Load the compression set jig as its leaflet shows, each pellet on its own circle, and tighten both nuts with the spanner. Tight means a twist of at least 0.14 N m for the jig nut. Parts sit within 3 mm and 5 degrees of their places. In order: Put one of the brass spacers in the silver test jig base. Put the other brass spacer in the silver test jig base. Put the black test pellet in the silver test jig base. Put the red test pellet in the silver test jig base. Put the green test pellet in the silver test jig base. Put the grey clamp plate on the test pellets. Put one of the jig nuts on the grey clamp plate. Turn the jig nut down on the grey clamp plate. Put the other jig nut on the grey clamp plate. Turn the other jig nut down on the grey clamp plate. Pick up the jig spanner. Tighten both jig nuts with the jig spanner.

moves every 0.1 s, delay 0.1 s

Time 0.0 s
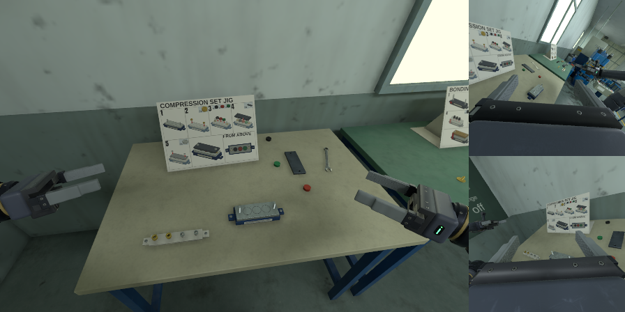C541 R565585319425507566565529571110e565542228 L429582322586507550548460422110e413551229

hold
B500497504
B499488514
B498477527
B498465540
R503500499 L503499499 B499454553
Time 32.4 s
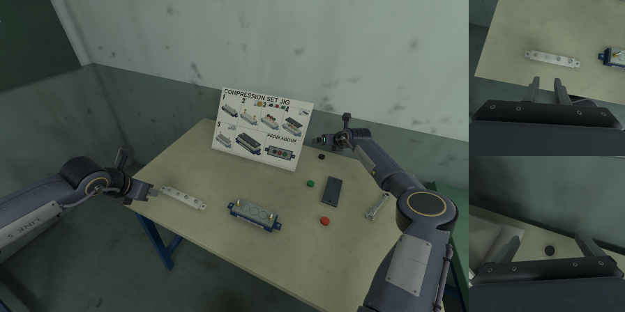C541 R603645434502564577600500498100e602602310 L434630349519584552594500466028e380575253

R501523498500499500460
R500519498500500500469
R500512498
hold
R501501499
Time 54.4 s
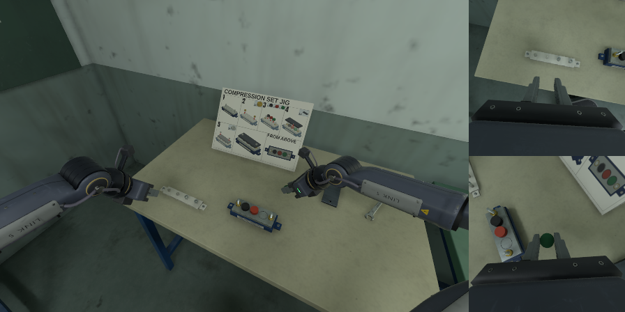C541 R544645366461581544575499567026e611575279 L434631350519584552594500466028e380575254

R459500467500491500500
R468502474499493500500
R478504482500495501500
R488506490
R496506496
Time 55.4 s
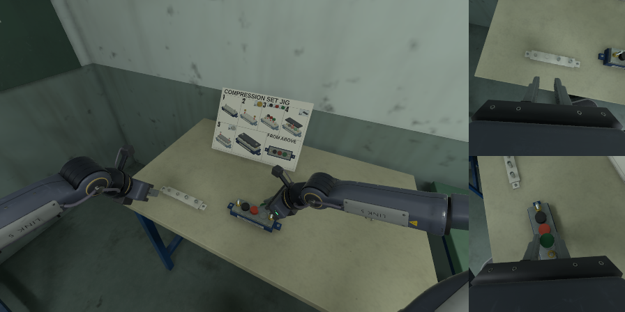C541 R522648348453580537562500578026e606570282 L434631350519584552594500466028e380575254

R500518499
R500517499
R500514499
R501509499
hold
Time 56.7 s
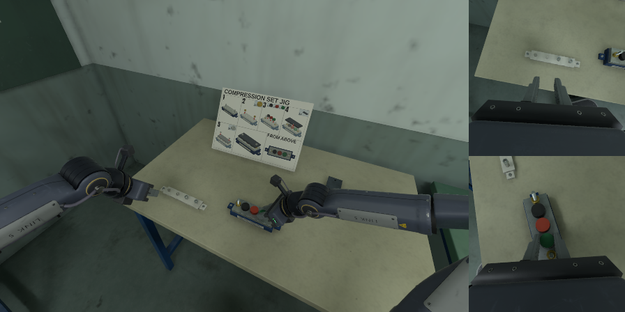C541 R522657348454580537563500578030e605572286 L434631350519584552594500466028e380575254

hold
R501497499
R501487499
R503477501500501500540
R515472507500507500500
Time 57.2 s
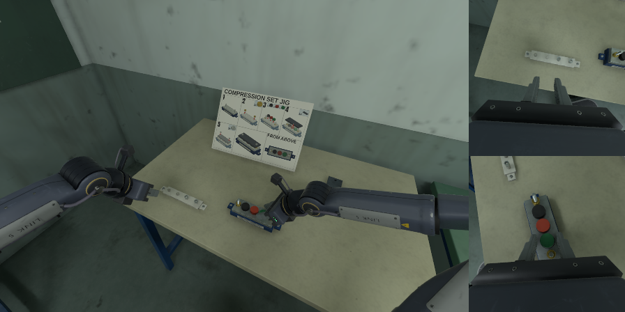C541 R522654348454580537563500578037e605571285 L434631349519584552594500466028e380575254

R531474515500515500500
R544483520500521500500
R551493524500526500500
R554498525500528500500
R555499525500529500500
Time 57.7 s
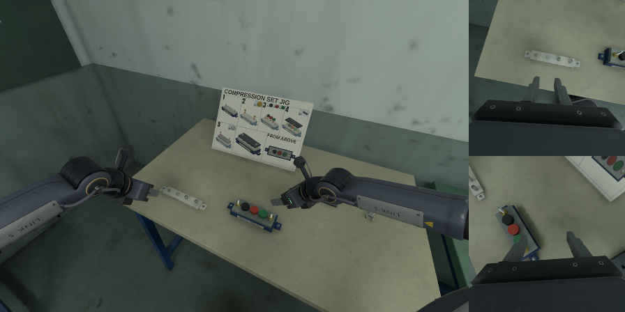C541 R542645358469581550585500552077e604564274 L434631350519584552594500466028e380576254

R554499523501530500500
R554499522501531499500
R555499522500531499500
R554499522500530499500
R556500522500530499500
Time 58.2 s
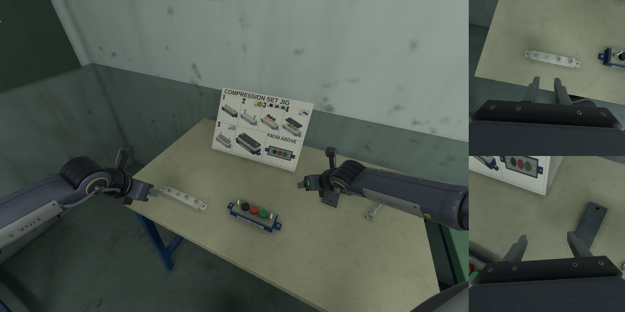C541 R570645371499581559600500501077e597558273 L434631350519584552594500466028e380575254

R555501521501529500500
R549507519501525500500
R541514515500521499500
R526517510500515499500
R512516504500509499500
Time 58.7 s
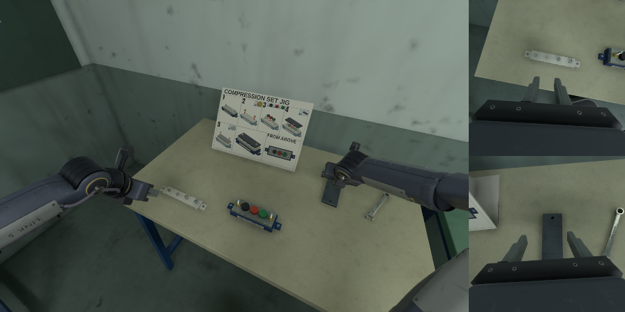C541 R596649381526581553590500456077e596562282 L434631349519584552594500466028e380575254

R503509500
R501503499500501500500
hold
hold
R501509500
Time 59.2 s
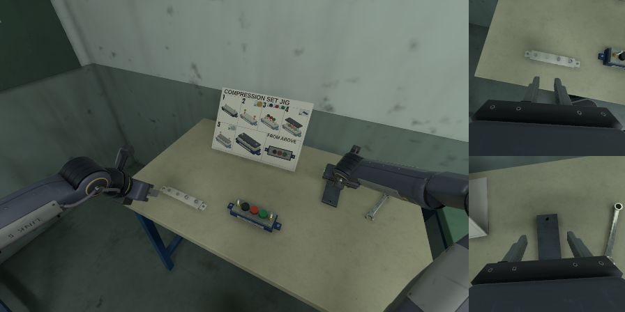C541 R597653382529580552587500451077e596564286 L434631349519584552594500466028e380575254

R502519500
R502524500
R501522500501501500500
R501518499
R500512499500500500500
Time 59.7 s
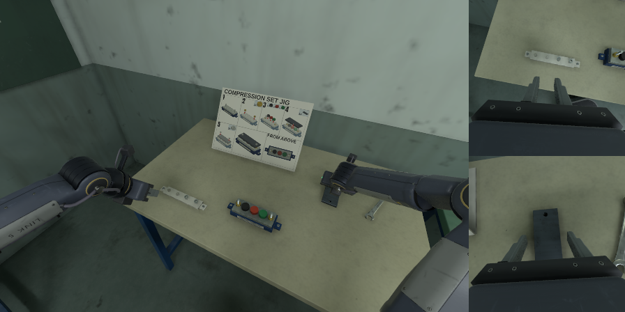C541 R598663382529580552587500451077e597568290 L434631349519584552594500466028e380575254

R500506499
hold
hold
R500499499500500500466
hold
hold
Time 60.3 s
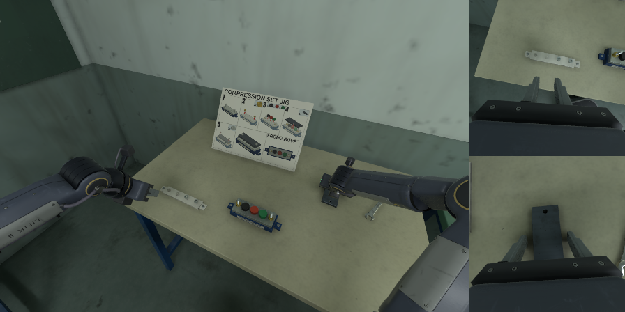C541 R598665382529580552587500451077e597570292 L434631349519584552594500466028e380575254

hold
hold
hold
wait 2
R500487500500497500500
R498473499500494500500
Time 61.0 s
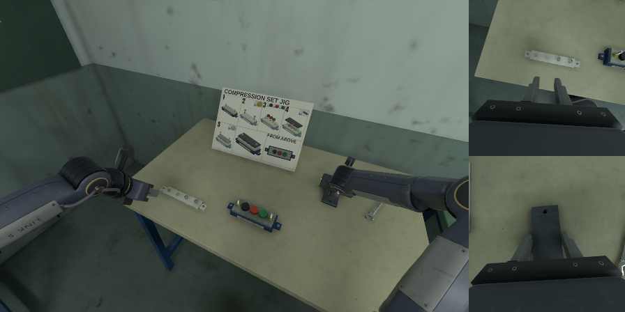C541 R598665382529581552587500451055e597570292 L434631349519584552594500466028e380575254

R491457497501486500500
R480450492501478500500
R467458485501472500500
R455473480501470499500
R451488478501470499500e509498479
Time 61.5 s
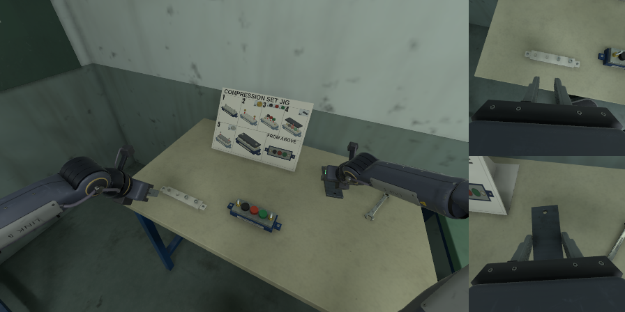C541 R588646378509581558599500485055e598562278 L434631349519584552594500466028e380576254

R450494477500469500500e513504484
R450497475500469501500e516509488
R449497475501469501500
R450497475501469500500
R450497474500469500500
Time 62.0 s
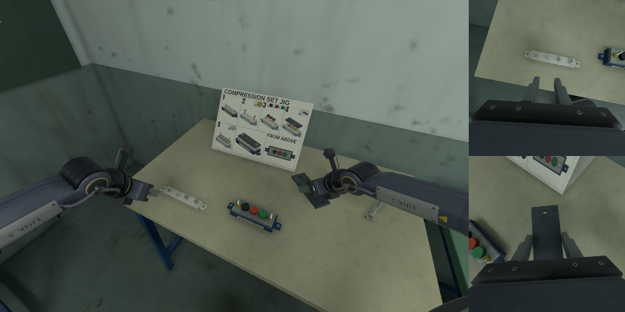C541 R562645365477580555592500539055e605563269 L434631349519584552594500466028e380576254

R449497473500469500500
R448497472500469501500
R448497472500471501500
R451498473500474501500
R461501478501481500500
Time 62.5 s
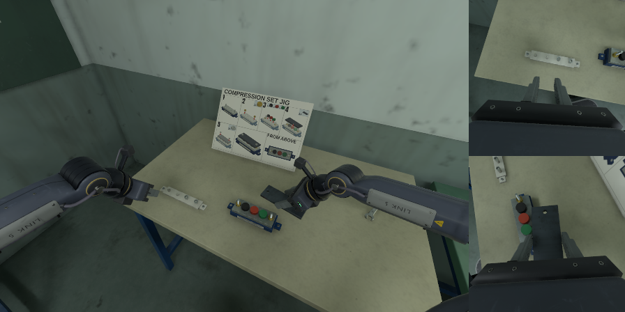C541 R535644352452581535558500581055e613574274 L434631349519584552594500466028e380576254

R474503484501488500500
R487504492500494501500
R495504496
hold
hold
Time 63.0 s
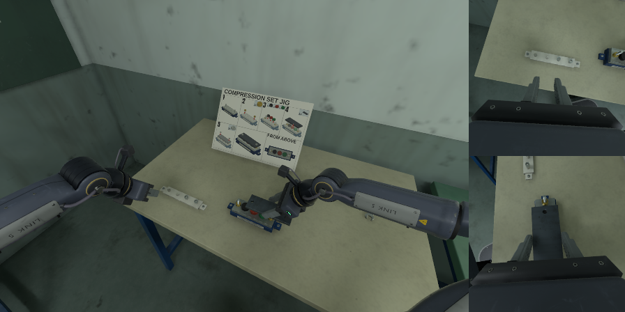C541 R526647346447581527545500590055e613579281 L434631349519584552594500466028e380575253

R501498499
hold
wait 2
R493498503
R486499506
R481500508
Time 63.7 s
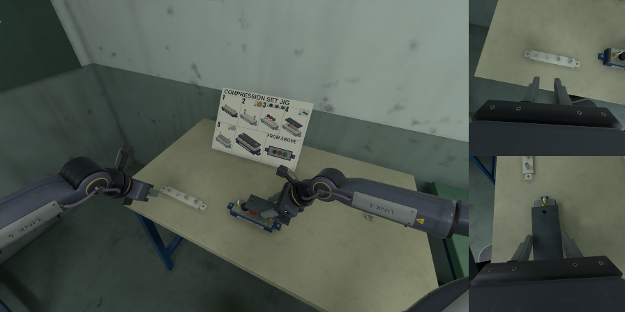C541 R525647347447581527545500589055e613579282 L434631349519584552594500466028e380576254

R482500509
R483501508
R486502506
R491504503
R497505500
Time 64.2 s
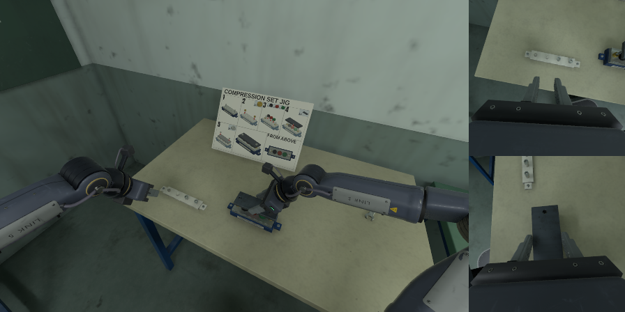C541 R515649352447581527545500589055e607579291 L434631349519584552594500466028e380575253

R501506499
R502507498
R502508498
R502506498
R502503498
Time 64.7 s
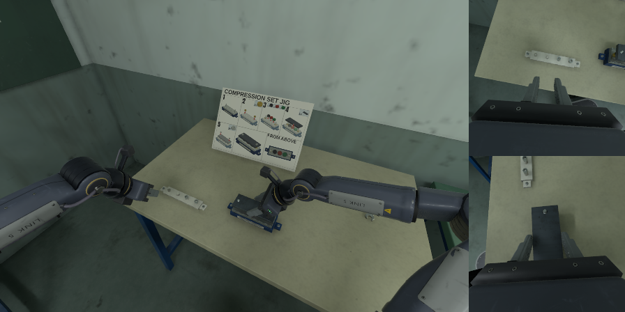C541 R514654352447580527545500589055e606580293 L434631349519584552594500466028e380575253

hold
hold
R502500498500500500512
hold
hold
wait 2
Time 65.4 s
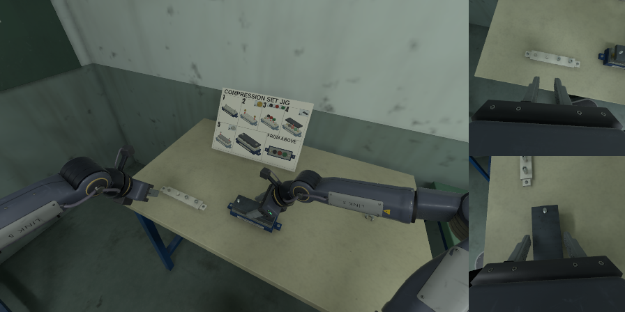C541 R514654352447580527545500589067e606581294 L434631349519584552594500466028e380576254

hold
R501494499500501500500 L500494499500500500495
R501483499 L501484499
R511475498500505500500 L508487503496500501500
R528475497500510499500 L520503509491501503500
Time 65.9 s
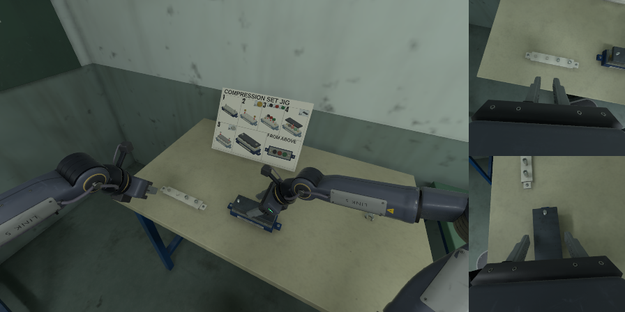C541 R515650352447580528546500589067e606580292 L434627350519584551594500466023e380575253

R541479496500514499500 L529518514487503505500
R545485495499515500500 L530524514485504507500e516501562
R546490494499516500500 L528527512484504507500e514513566
R548491494499518499500 L529529513483504507500e519519568
R552490494500521499500 L531530513482504508500e527522569
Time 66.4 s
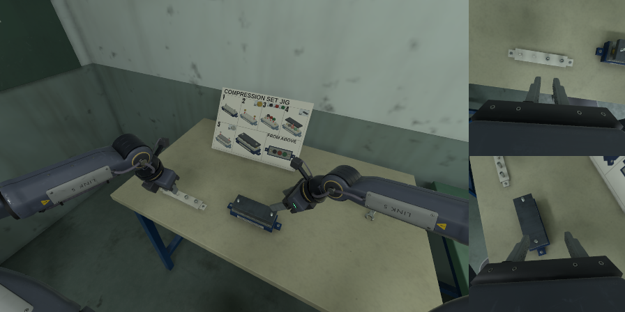C541 R534642350456581539566500575067e610569272 L446637356513595529592500461023e388573280

R555490493500522499500 L530529513484504508500
R557490493499522500500 L528526512486503507500
R556490492499522500500e488486465 L520519509491502505500
R557490492499522499500e487488469 L513513506495501503500
R556489492499521499500e491493473 L506506502498501501500
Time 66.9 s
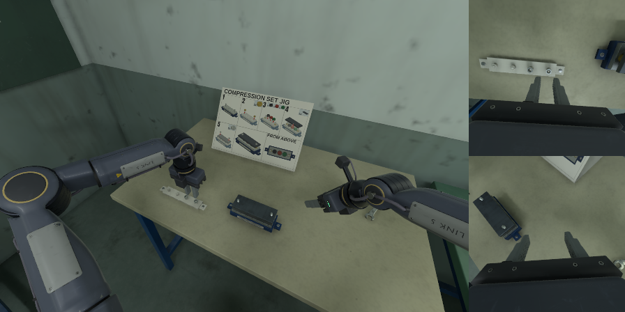C541 R566636346477582553591500541067e604559249 L461652363501600501590500456023e402584309

R555490492499520500500e496499477
R552490492499518500500e498500481 L500499499500500500500
R547491492499515499500e498500485
R536493494500511499500e502503489
R524496496500507500500e507507493
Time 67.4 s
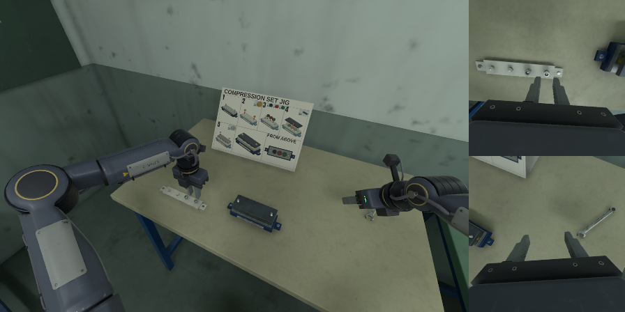C541 R593631343495583556600500510067e602557237 L462653364500600500589500455023e404585312

R512497498500504500500e506505497
hold
hold
hold
hold
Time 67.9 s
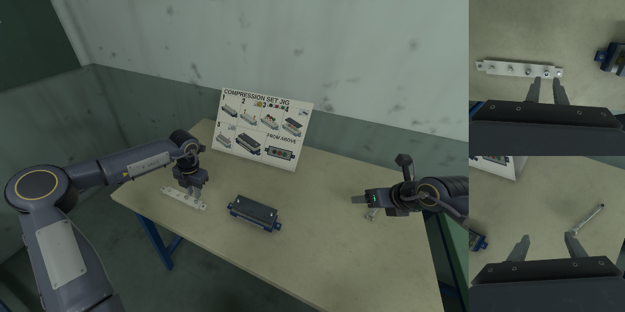C541 R598631343497583556600500505067e604560235 L462653364500600500589500455023e404586312

hold
hold
L499499499
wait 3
L500507499
L500515499
L499519500
L500518500
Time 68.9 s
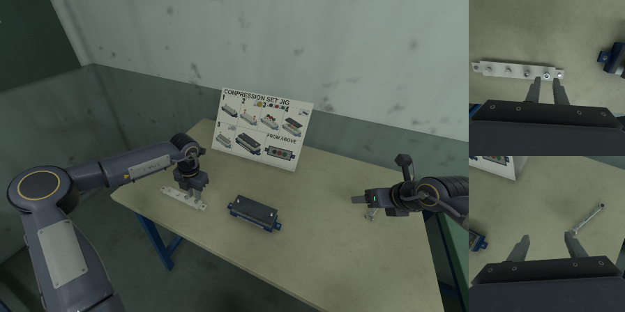C541 R598631343497583556600500505067e604559235 L462657364500600500590500455023e404587312

L500514499
L500509499
L499504499
hold
L500500499
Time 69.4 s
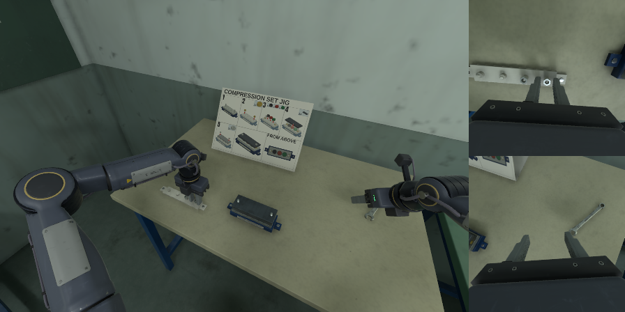C541 R598631343497583556600500505067e604559235 L462663364500600500589500455023e404589313

L500500499501500500486
hold
hold
hold
hold
hold
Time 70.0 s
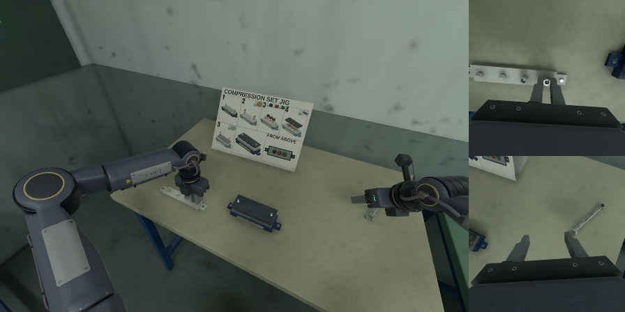C541 R598631343497583556600500505067e604559235 L462663364500600500589500455012e403589313

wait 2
L500487499
L503474499500499500500
L513464496e509487499
L525462491500499500500e515487502
L538471488500498500500
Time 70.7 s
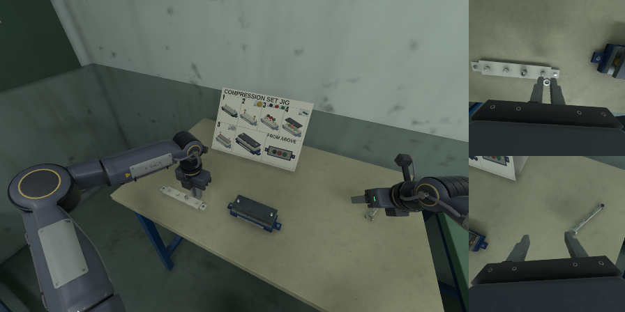C541 R598631343497583556600500505067e604559235 L465652363500600500590500456012e405586312

L548483485500497500500
L552493483
L553496483500498500500
L552496483500497500500
L552496484e538503515
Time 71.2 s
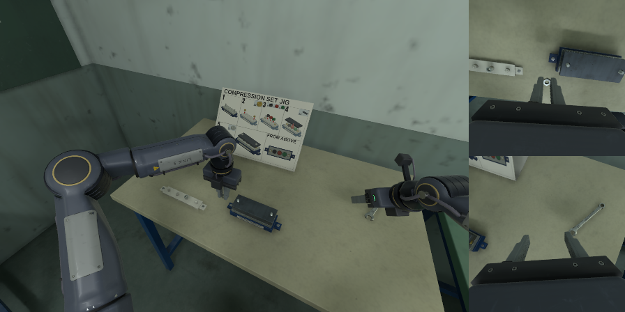C541 R598630343497583556600500505067e604559235 L491645355499600500592501460012e420581318

L552497483500498499500
L553497483500498499500
L551497484500498500500
L549497484500498500500
L539500487
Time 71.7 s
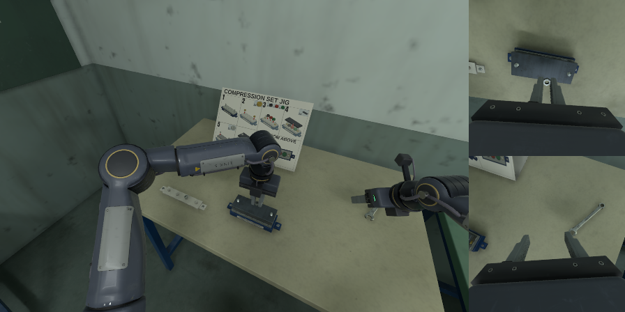C541 R597631343497583556600500505067e604559235 L519643347499600500593501464012e442582324

L527503491
L512505496
L503505498
L499503499
hold
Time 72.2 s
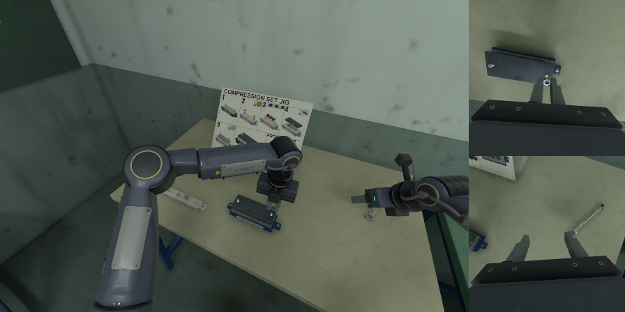C541 R597631343497583556600500505067e603559235 L529645344500600500593500465012e453583325

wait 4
L498499499
hold
hold
hold
L499505499
L499510499
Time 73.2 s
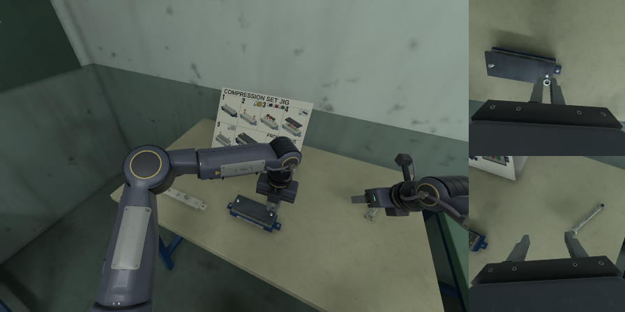C541 R597631343497583556600500505067e604559235 L529646344500600500593500465012e453583325

L499511499
L499509499
L499506499
L499503499
L499502499
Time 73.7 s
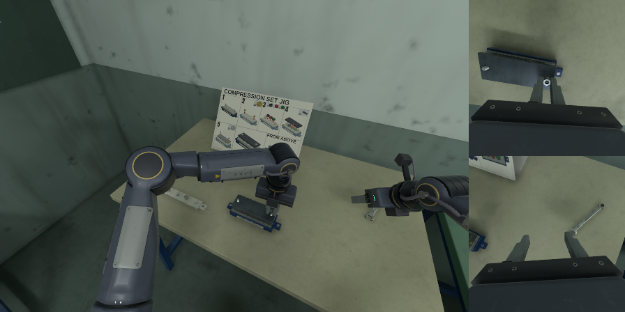C541 R597631343497583556600500505067e604559235 L529650344500600500594500465012e453585326

L499502499e499504502
Le499504502
hold
hold
L499500500501522500500
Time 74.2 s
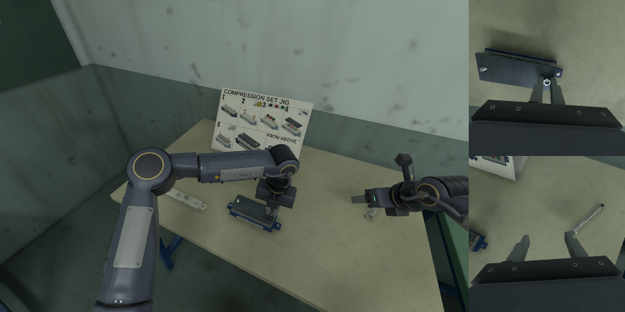C541 R597631343497583556600500505067e603559235 L529651344500600500593500464012e453586327

L498500500501544500500
L498500500500554500500
L498500500500554500500
L498500500500555500500e498514506
L498500500500556500500
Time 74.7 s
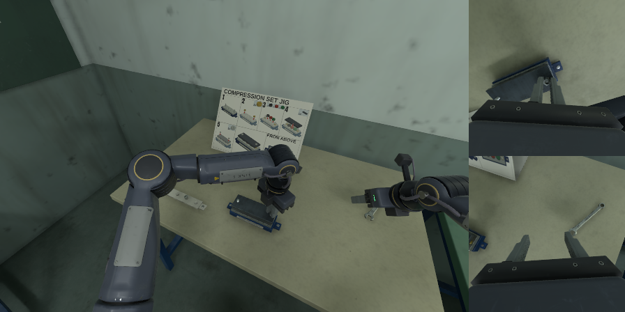C541 R597631343497583556600500505067e603559235 L529652344500600500549500413012e452589329

L499500500500555500500
L499500500500554500500
L499500500500554500500
L499500500500555500500e500512504
L499500500500556500500
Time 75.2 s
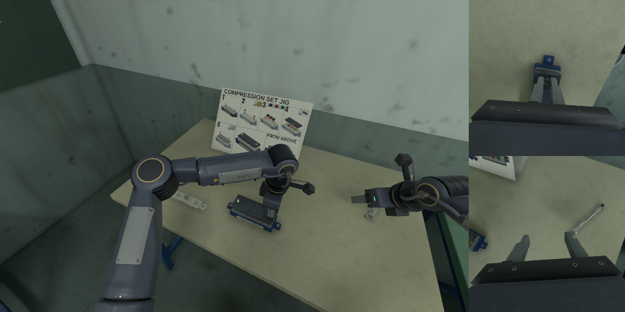C541 R597631343497583556600500505067e603559235 L529652345500600500453500412012e451595331

L499500500500554500500
L499500500501555499500
L499500500501554499500e500510503
L499500500500554500500
L499500500500555501500
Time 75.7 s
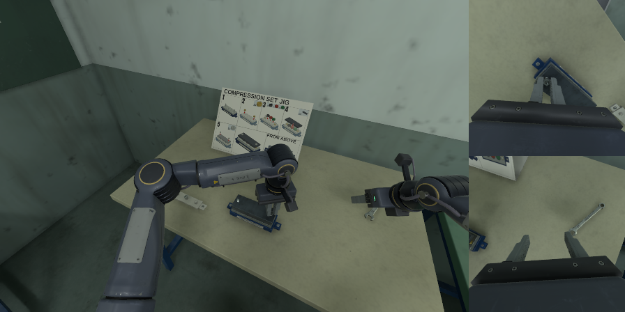C541 R597630343497583556600500505067e603559235 L529652345501600500400501493012e451600332

L499500500501555500500
L499500500501552500510e501508502
L499500500501534500507
hold
hold
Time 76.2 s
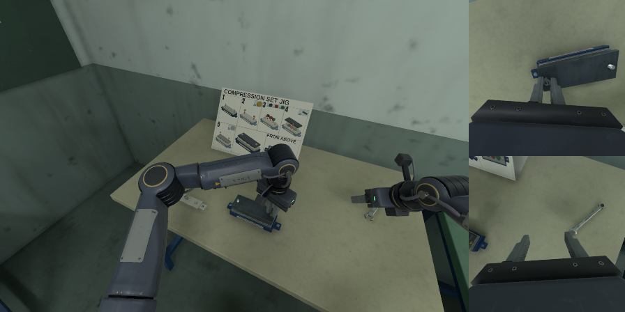C541 R597631343497583556600500505067e603559235 L529652345500600499431500572013e452604333

L499499499500496500500
L499498499500476500500
L499499499500454500500
L499499498500443500500e498493498
L499499499500441500500
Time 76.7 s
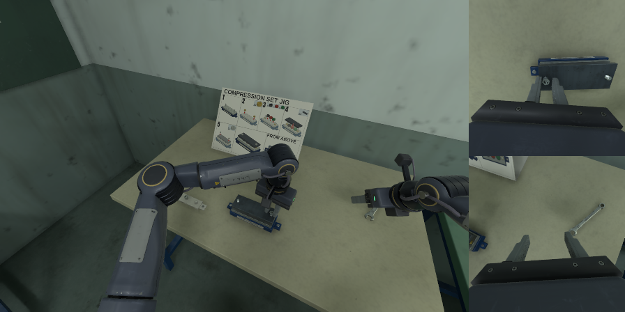C541 R597631343497583556600500505067e604559235 L529652345500600500411500546019e452602333

L499499499500439500500
L499499499500440500500e499493498
L499499498500440500500
L499499499500440500500
L499499499500441500500
